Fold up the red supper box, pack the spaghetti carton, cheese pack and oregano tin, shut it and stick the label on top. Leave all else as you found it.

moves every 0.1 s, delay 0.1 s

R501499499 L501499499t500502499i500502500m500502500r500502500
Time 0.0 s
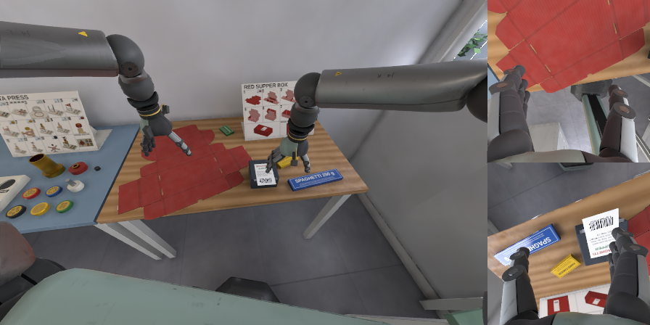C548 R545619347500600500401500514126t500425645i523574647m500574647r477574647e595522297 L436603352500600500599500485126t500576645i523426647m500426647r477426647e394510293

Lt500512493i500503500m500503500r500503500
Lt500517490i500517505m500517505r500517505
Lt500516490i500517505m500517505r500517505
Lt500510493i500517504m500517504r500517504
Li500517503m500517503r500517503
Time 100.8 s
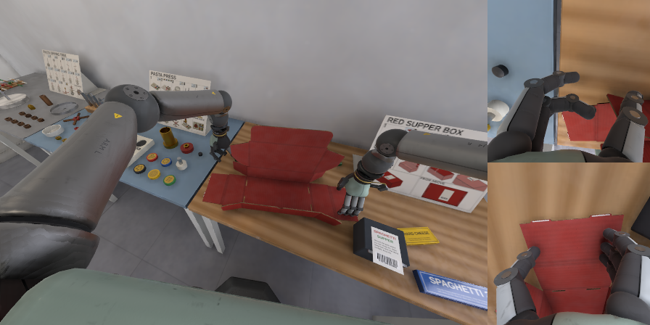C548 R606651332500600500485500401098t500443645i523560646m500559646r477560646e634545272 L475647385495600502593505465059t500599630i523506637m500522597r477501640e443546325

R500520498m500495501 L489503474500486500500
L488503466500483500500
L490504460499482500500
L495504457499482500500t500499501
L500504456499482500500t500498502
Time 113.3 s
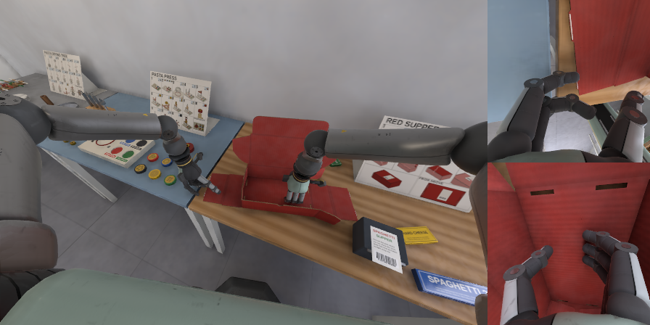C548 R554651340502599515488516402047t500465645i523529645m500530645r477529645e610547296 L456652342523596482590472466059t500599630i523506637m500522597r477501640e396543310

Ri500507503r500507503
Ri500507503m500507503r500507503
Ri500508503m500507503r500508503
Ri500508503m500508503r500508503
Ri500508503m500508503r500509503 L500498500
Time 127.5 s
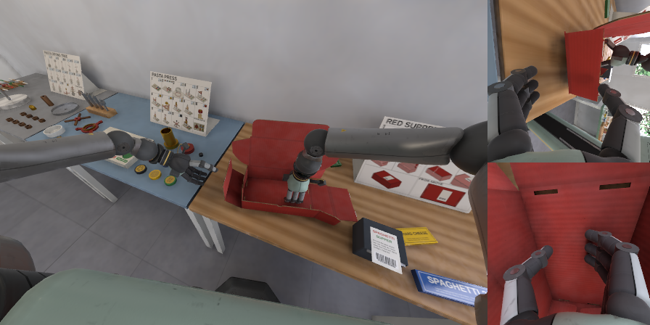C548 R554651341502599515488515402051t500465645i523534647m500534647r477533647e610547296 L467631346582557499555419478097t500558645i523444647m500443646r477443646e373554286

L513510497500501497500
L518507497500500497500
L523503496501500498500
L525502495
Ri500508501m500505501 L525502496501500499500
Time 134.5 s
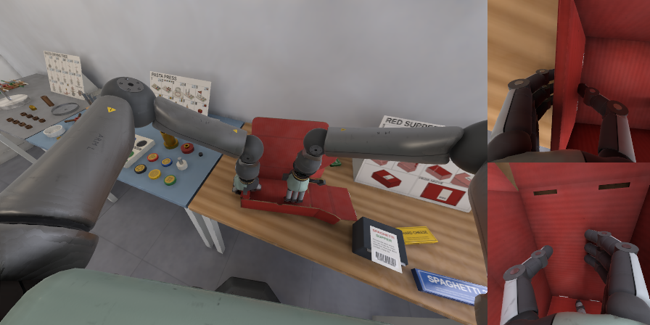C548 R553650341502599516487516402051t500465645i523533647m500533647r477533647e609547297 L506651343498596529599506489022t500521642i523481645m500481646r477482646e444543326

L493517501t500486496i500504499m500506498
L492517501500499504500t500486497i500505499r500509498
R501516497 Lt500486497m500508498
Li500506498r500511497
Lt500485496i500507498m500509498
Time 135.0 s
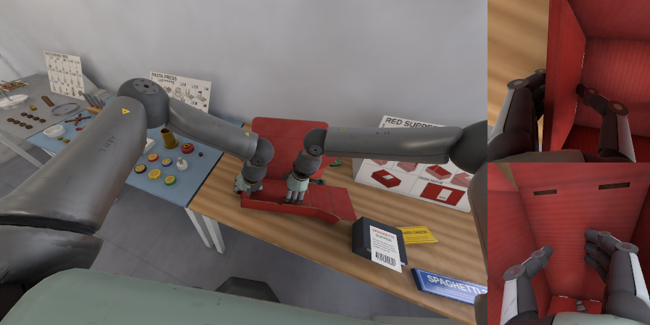C548 R553650342502599516487516402050t500465645i523533647m500533647r477533647e609547298 L506651344492595530599512490021t500519641i523479645m500480646r477480646e451544327

Ri500510502
Lt500483495i500508498m500510497r500512496
hold
hold
Rm500507502 Lt500483495i500508498m500510497r500513497
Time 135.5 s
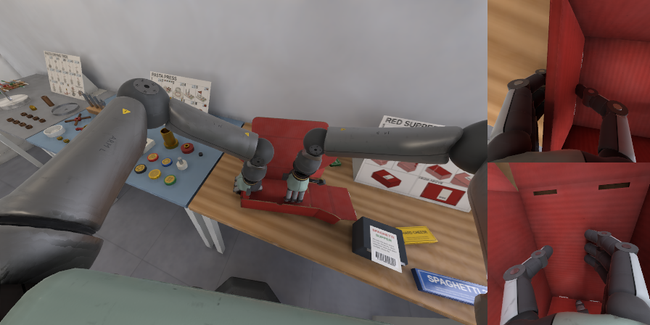C548 R553650342502599515487516402051t500465645i523533647m500533647r477533647e609547298 L506651344491595530599512490019t500517640i523480645m500481645r477481645e452544327

L492515501
L492514501498500499500t500483495i500508498m500510497r500513497
L492511501498501495500
L491507500498503490500
L492504500497504486500
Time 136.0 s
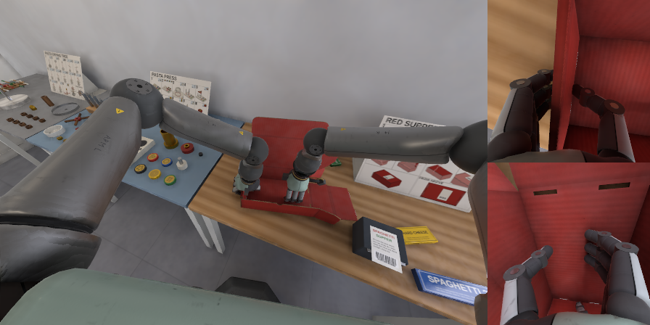C548 R553650341502599515487515402051t500465645i523533647m500533647r477533647e609547297 L505652343496596529599507489009t500512639i523484644m500485644r477485644e448544326

L493500500497505483500t500485494i500507498m500509498r500511497e446503495
R501515496 L494496499497505483500t500484494
L496494499498504487500t500483493i500505499m500507499r500509498
L497493499499502492500t500481490i500505499m500507498r500510497
Rm500506502 L499495500501499501500t500479489i500506499m500508498r500511497
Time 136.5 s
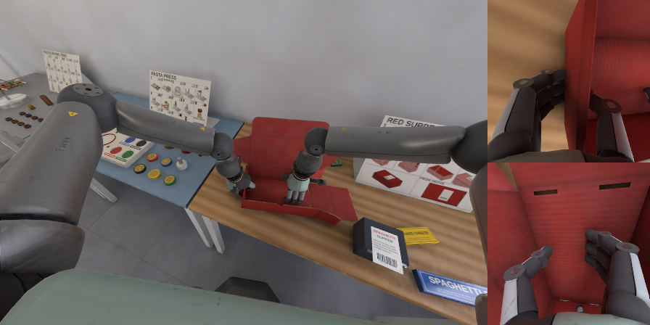C548 R554650340502599515487515402051t500465645i523534647m500534647r477534647e610546296 L504650342523594524596481481005t500512642i523488643m500489644r477489645e424545323

L501497501502497508500t500478488m500509497
Rr500510502 L502499501502496511500i500507498r500512496
Rm500505502 L502503501502496512500t500478488m500510497
R502515496 L502508501502496513500r500513495
Ri500509502m500505501 L502512501502496513500
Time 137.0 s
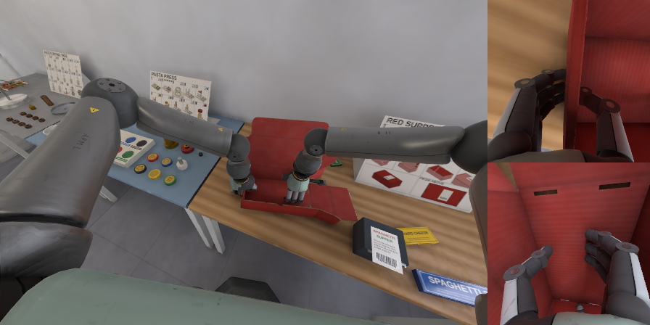C548 R554650341502599515487515402051t500465645i523533647m500534647r477534647e609547296 L504651342505596527599498486004t500510642i523488644m500489645r477489646e436543325

Ri500509502 L501515502501497510500
R502516497r500510501 L500517502500497507500t500482491i500510497m500512496r500514495
L500517502500498505500
L499517501
R502517498
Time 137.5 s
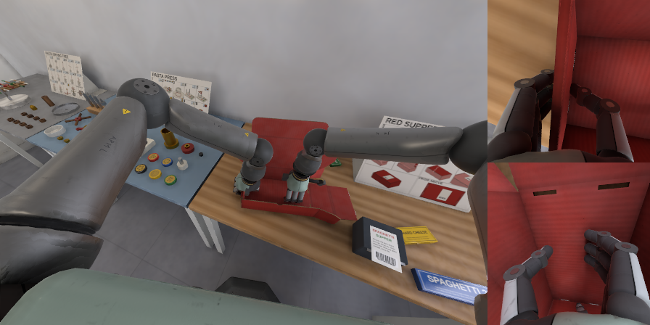C548 R554651342502599516487516402050t500465645i523532647m500533647r477533646e609547298 L505652344489595529599514491003t500508640i523487645m500488645r477489645e452544327

hold
Ri500510502
Rr500511502
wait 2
L499515501499501497500
Ri500511502 L498513501498502493500
Rm500506502 L497510501498502488500
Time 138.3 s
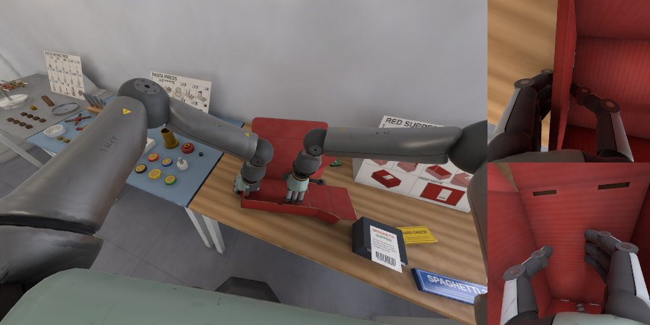C548 R554650342502599515487516402050t500465645i523533646m500533646r477533646e609547298 L504652344490595529599513490003t500508640i523487645m500488646r477488645e451543327

R502516497 L496506501498504485500
Rm500506502 L496502501497505482500
L496498501497504482500
L498496501498503486500t500480488i500509496m500511495r500513495
R503515496r500510502 L499495501500502492500
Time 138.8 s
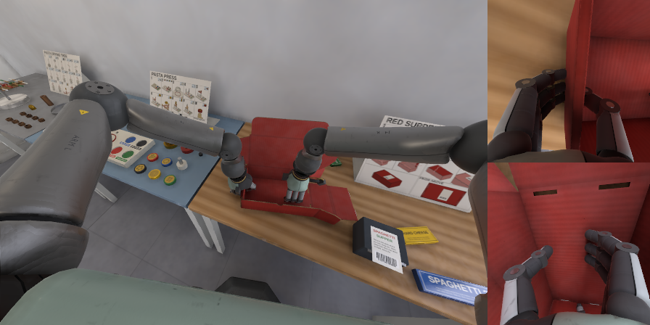C548 R554650341502599515487515402051t500465645i523533646m500534646r477534646e609547297 L504651343518595525598486483004t500511643i523489645m500489645r477490646e427545324

L501495501501500500500t500477487i500507497m500509496r500512495
Rm500505502 L503497501502498508500
Rr500509502 L503500501502496512500e538490507
L503503501502495512500
Ri500509502 L503509501502496512500
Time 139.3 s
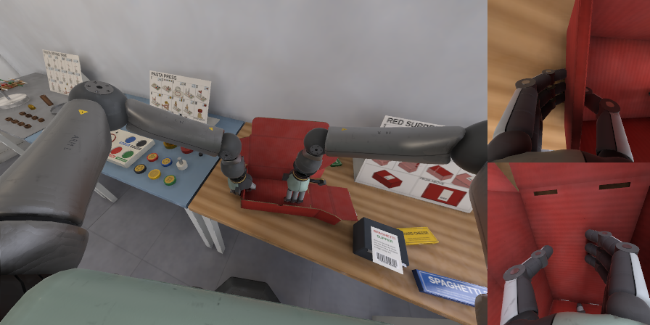C548 R554650341502599515487515402051t500465645i523534647m500534647r477534647e610547296 L504651342512596526598492484004t500511643i523489645m500489645r477490646e432543324

L502514501502496512500
L501517501501497511500t500481489i500509496m500511495r500513495
R502516497i500510502 L501520501501497508500
L500520501500498504500
R502517498
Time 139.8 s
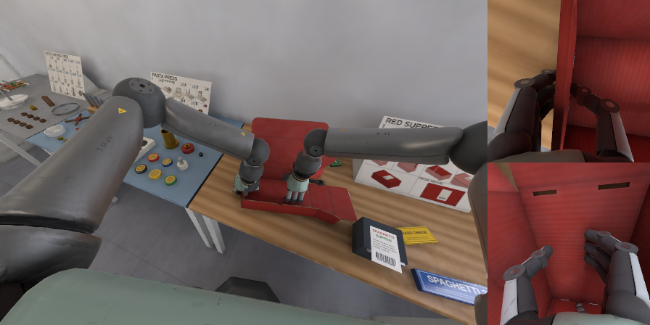C548 R554651342502599516487516402050t500465645i523532647m500533647r477533647e609547298 L504652344491595530599512490003t500508640i523488645m500488645r477488644e451544327

Ri500511502 L499519501499500500500
hold
hold
R502516498 L499517501
R502514498 L498515501
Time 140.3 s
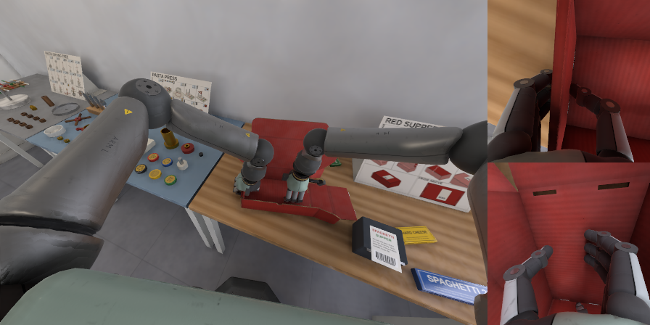C548 R554651342502599516487516402050t500465645i523532647m500533647r477533647e609547298 L505652344489595529599514490003t500508640i523487645m500488645r477488644e453544327

R501512498i500512502 L497512501
R499509499 L495509502
R491509502m500506501r500510501 L488508506
R483509505 L480508509
R476509507i500509501r500508501 L473508511
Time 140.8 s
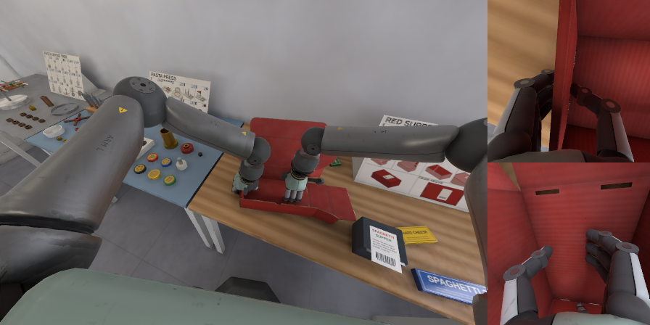C548 R551650342502599515487516402053t500465645i523536647m500536647r477535647e607547298 L502652344490595529599514490003t500509640i523488644m500488645r477489645e449543326

R473509508i500507501m500502501r500506501 L470508511
R473509508i500505501 L470508511
R475509508i500503501m500499501r500504501 L471508511
R475509509m500498500r500503501 L471508510
R475509510i500501501m500498500 L471508510
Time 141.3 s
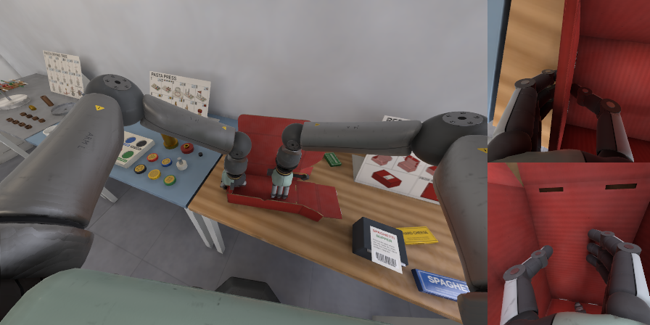C548 R539650347502599515488515402055t500465645i523538647m500537647r477537647e596548303 L490652349490595529599513490003t500509640i523489644m500489645r477488645e438542325

R475509510i500501500m500497500r500502500 L471508510500499500500
R477510509i500500501m500497500 L473508510
R483512506i500500501m500496500r500501501 L480508507
R490514503i500500501 L486508504
R495516502i500500501r500502501 L491508502
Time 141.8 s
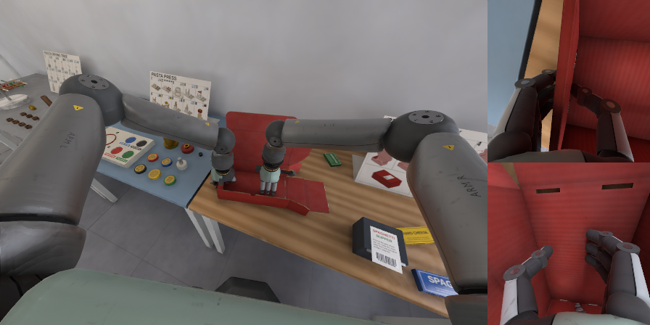C548 R528650351502599515488515402052t500465645i523535647m500534646r477534646e585550307 L480652354490595529599513490003t500509640i523489644m500489645r477489645e428541324

Ri500501501
R498516502m500499501
L494508501
Rr500504502
hold
Lt500486494i500507498m500509497r500510497
Ri500502502 L494507501500500499500t500495498i500502499m500503499r500504499
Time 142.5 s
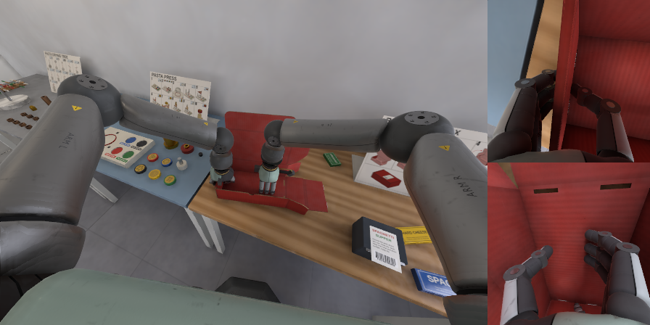C548 R528651351502599514488514402050t500465645i523533646m500533646r477532646e584551308 L479652354490595529599513490003t500509641i523489645m500489645r477489645e427541324

Rr500505503 L494506501500500498500t500501500i500499500m500499500r500499500
Rm500500502 L495504501499501496500e488499497
L496501500498502494500i500499500m500499500
R498516501 L497498500499502494500t500499500i500498500m500498500r500498501
Ri500501502 L498496500499502494500t500501499i500496500m500496500r500496500
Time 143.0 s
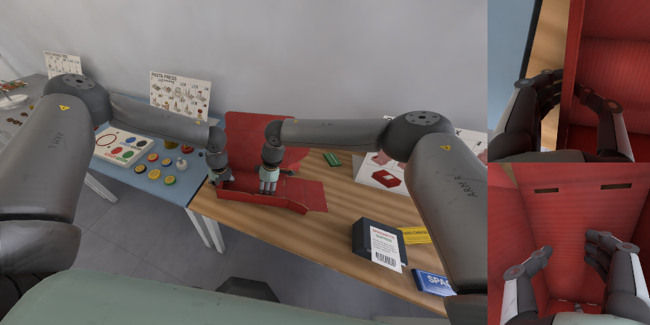C548 R528651351502599513488514402051t500465645i523534646m500533646r477533646e584550308 L478651354497596528599507488008t500513642i523488645m500488645r477488645e422540323

L500495500499502495500t500507501i500492501m500491501r500490501
L501495499500502496500t500515502i500488501m500488501r500487501
L502497499t500521502i500486501m500487501r500486501
Rr500506502 L501499500t500513502i500490501m500490500
L502498501t500506501i500494501m500494500
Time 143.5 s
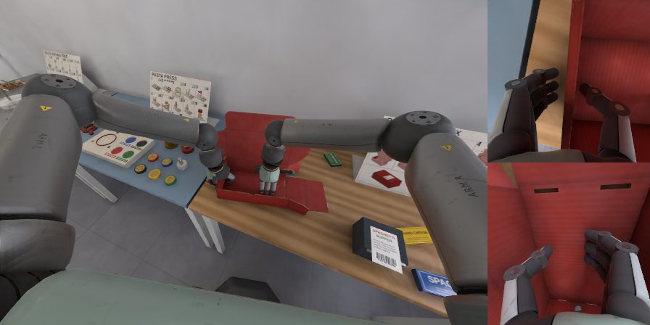C548 R528651351502599514488514402050t500465645i523533647m500533647r477532646e585550308 L479649354504596528599500485038t500529644i523474646m500474646r477473647e416540320

L501495500
L500487500500501498500r500499500
Rm500501501 L499478500501501495500
L498470500502501494500
Rr500507502 L497465500502502494500
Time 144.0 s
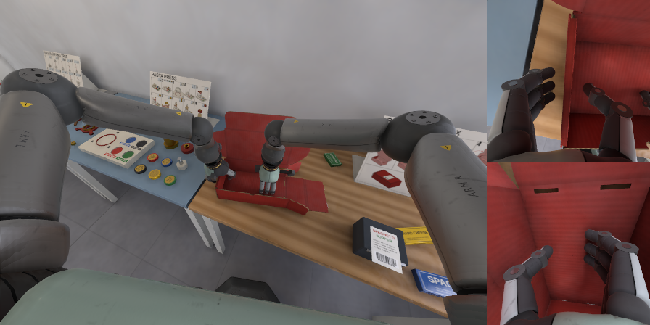C548 R528651351502599513488514402050t500465645i523533647m500533647r477532646e585550308 L479641353509595529599496484044t500532645i523470647m500470646r477470647e412537318

L495466501501502493500
L492470502499502491500
L483479503496501489500
L475488505494500486500e457508469
Re500506501 L469494506493499484500
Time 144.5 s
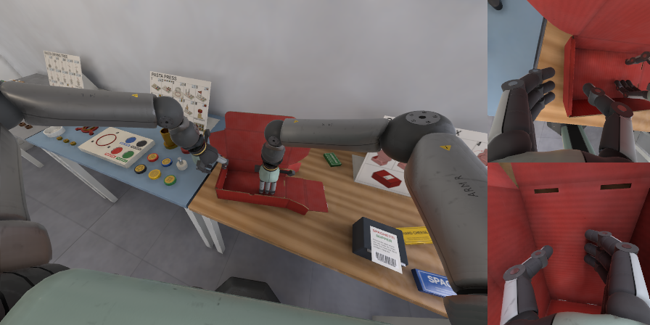C548 R528651351502599514488514402050t500465645i523533647m500533647r477533646e585550308 L474625354526593527596479482044t500532645i523470647m500470646r477470647e395532307

L467497506492499484500
Rr500507502 L466498507491500483500
L468499509490500483500
Ri500500502 L474500516490501484500
L481501526491503485500
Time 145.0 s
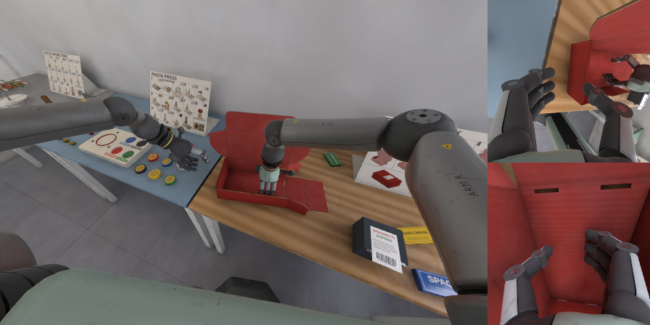C548 R528651351502599514488514402050t500465645i523533647m500533647r477533646e585549308 L457623358553583513584448489044t500532645i523470647m500470646r477470647e377541291

R499516501504501500500 L490502538491506486500
L499502546491507487500
Ri500500501r500508502 L505502547492507488500
L509503542493507490500
L515501526496505493500
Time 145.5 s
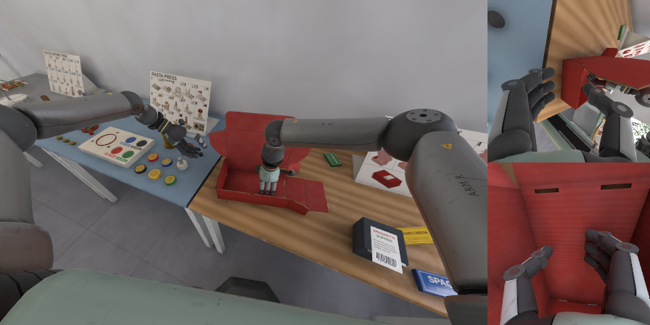C548 R528650351502599514488514402051t500465645i523534647m500533647r477533646e585549307 L455624378573568493567427490044t500532645i523470647m500470646r477470647e390545305

L521500510498502497500
L517500501
Ri500499501 L511500499
L505500500
Ri500499501
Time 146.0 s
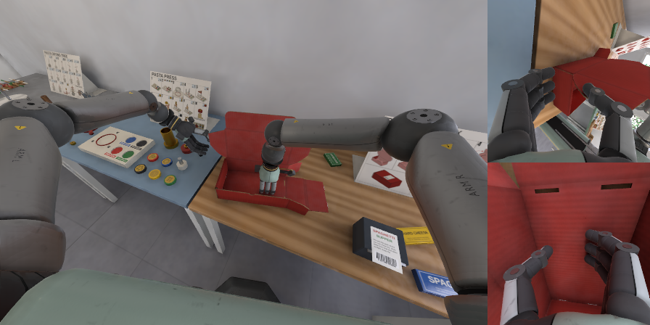C548 R528650351502599514488514402051t500465645i523534647m500533646r477533646e585549307 L463624383576565489564424491044t500532645i523470647m500470646r477470647e401548314

Ri500498501m500500502r500507503
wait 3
L500501501
Ri500498501
L500502501
hold
Rm500501501r500508502
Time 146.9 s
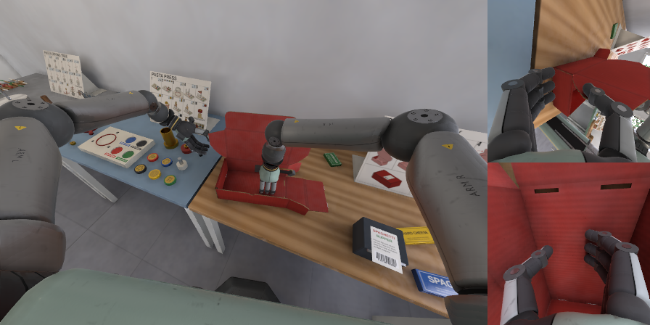C548 R528650351502599514488514402050t500465645i523533647m500533647r477533647e585549307 L463624383576565489564424491044t500532645i523470647m500470646r477470647e401548314

hold
L500500500
L501500498
L502500495
L503500490500499500500
L503500485500498500500
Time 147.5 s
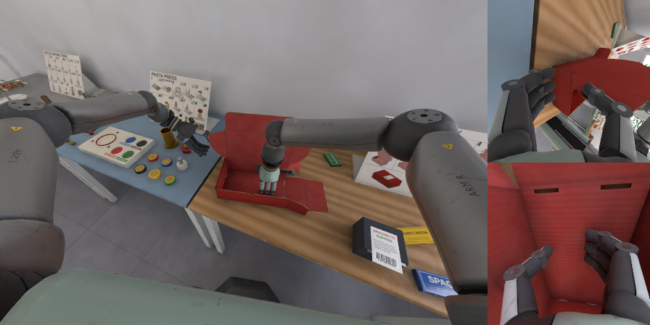C548 R528650351502599514488514402051t500465645i523534647m500533647r477533647e585549307 L463624381576565489564424491044t500532645i523470647m500470646r477470647e400548313

Ri500497501r500508502 L502501478500496500500
L503501474500494500500t500500501
L505501473500493499500
L510500475500492499500
L515500478499491500500t500503501
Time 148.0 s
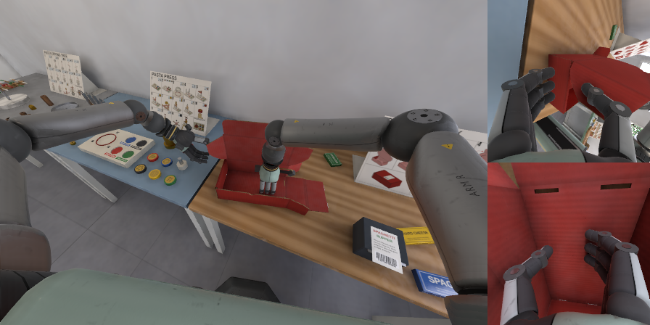C548 R528650351502599514488514402051t500465645i523533647m500533647r477533647e585549307 L466624369577564497564423497042t500530645i523470647m500470646r477470647e386550302

Ri500497500 L519498483499490500500
L523498488500488500500t500505500
L525498492500485500500
Rr500509502 L525498496500483500500t500505500
L524499500500483499500t500505501
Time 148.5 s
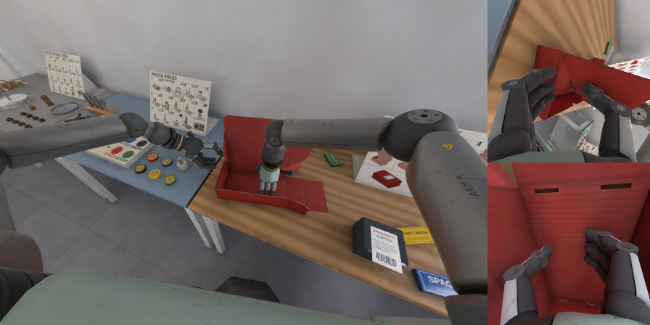C548 R528651351502599514488514402050t500465645i523533646m500533646r477533646e585549308 L476623362574565516563424513043t500531645i523470647m500470646r477470647e378553294

L525499505500483499500t500505501e504501507
L525500509500484500500
L522501513500485500500
L519503515500488500500
L514504515500491500500
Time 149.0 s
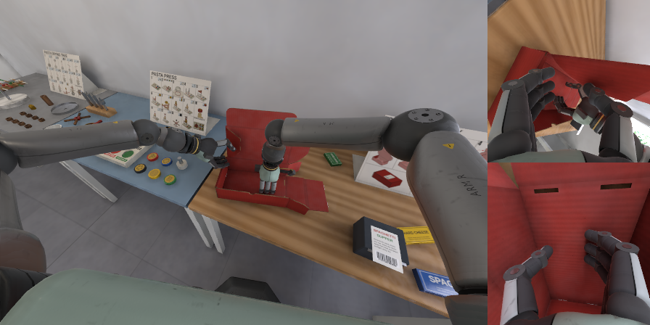C548 R528650351502599514488514402050t500465645i523533646m500533646r477533646e585549308 L487622366567564537556423532045t500533645i523470647m500470646r477470647e380553297

R499516501i500498501 L509503512500494500500
Rm500502502 L503501505
Rr500510503 L496500496500500500500
L487499485500503500500t500501500
L479499477500506500500
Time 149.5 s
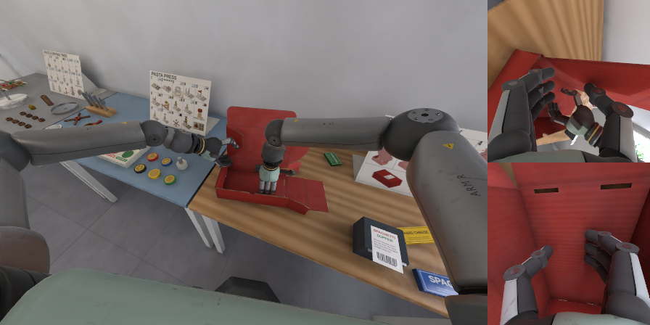C548 R528650351502599514488514402051t500465645i523533646m500533646r477533646e585549307 L489622368565564541554423535047t500535645i523470647m500470646r477470647e383554299

L474500476500506501500
R499511500i500497501 L474501478499503502500t500499500
R499500500 L479501481497499503500
R502489499503499499500r500510502 L486501482496494505500t500498500
R508480496502496499500i500501500m500500499 L494500482495490508500
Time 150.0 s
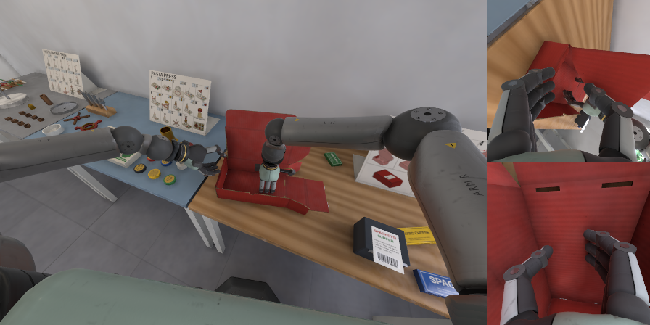C548 R528649350502599515488515402052t500465645i523531647m500535648r477538649e586548306 L477622355564567537558426535046t500534645i523470647m500470646r477470647e373553285

R515476493502492500500i500502499m500499499r500497499 L500498481494487510500
R524484489500488500500m500499499r500493498 L502499482494486511500e514486520
R530492487498485500500r500492498 L502500484493486511500
R532497487498483500500 L502501486493487510500
R533497486498481499500 L501502487494488510500
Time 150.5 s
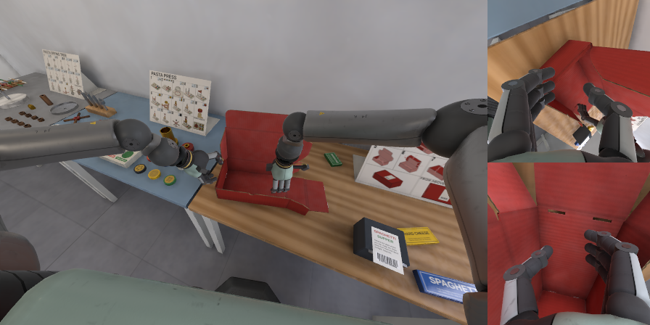C548 R539641346499599515509515401051t500465645i523533646m500533647r477535647e597542302 L475623346541582541558442557045t500533645i523470647m500470646r477470647e376548290

R533498485498481499500e527492484 L500500490496490508500
R533498485497482500500 L500499493498494505500
R533497485497482500500 L500500496499497502500
R531498487498482499500
R527498489498485499500
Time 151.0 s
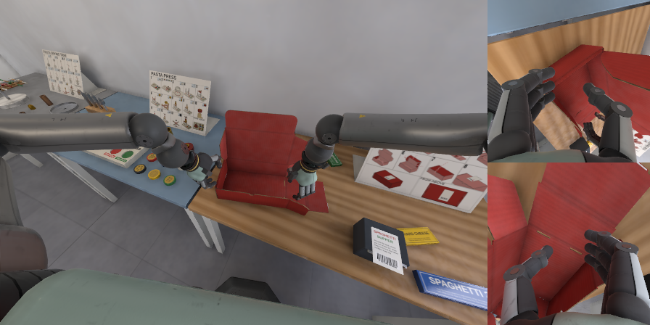C548 R557640338496599510543511410051t500465645i523533646m500533647r477533647e613538292 L474624342527587541555451567045t500533645i523470647m500470646r477470647e384544299

R519499491498489500500
R510499495
hold
hold
hold
